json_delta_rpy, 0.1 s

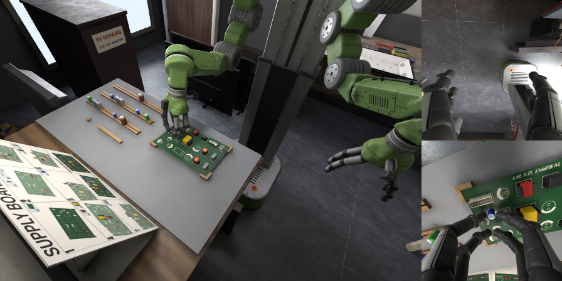R 494 -199 49, 17 -5 -98, 26 97 0, 15, tips 18 -16 145, 18 15 145, -18 11 146, -18 -8 146. L 370 379 117, 0 0 -100, 0 -100 0, 126, tips 18 74 147, 18 -74 147, -18 -74 147, -18 74 147. Base. Camera 844 175 579, -56 -33 -76, -57 82 5

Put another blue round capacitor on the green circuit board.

{"right": {"position": {"x": 0.6, "y": -2.9, "z": 9.6}, "grip": 0.19, "thumb": {"thumb_x": 0.0, "thumb_y": -2.6, "thumb_z": 0.0}, "index": {"index_x": 0.0, "index_y": 1.6, "index_z": 0.4}, "middle": {"middle_x": 0.0, "middle_y": 3.0, "middle_z": 0.4}, "ring": {"ring_x": 0.0, "ring_y": -4.1, "ring_z": 0.4}}}
